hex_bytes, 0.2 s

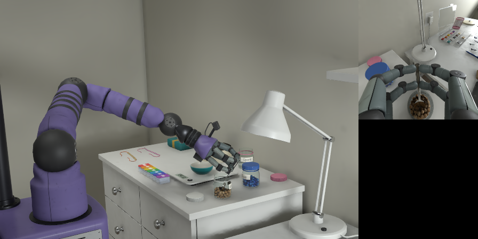R 164 501 1584, 82 52 -24, -26 -3 -96, 4, tips 19 -11 130, 18 9 130, -18 9 130, -18 -9 130. Camera 1426, -1 21 98, 100 4 0

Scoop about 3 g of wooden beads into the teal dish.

7FB8038477F465A7E2FFF800800800800800800800800800800800800
